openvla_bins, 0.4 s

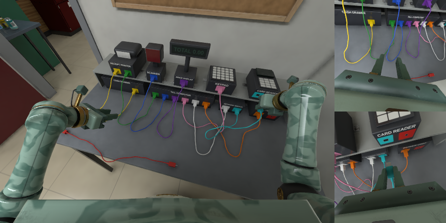R 420 -17 574, 12 14 98, 97 20 -15, 18. L -232 10 530, 37 -4 93, 85 43 -32, 33. Base. Head 0 53. Camera 628, 0 -60 -80

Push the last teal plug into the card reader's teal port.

131 123 134 128 129 128 0 128 128 128 128 128 128 77 128 128 128 128 128
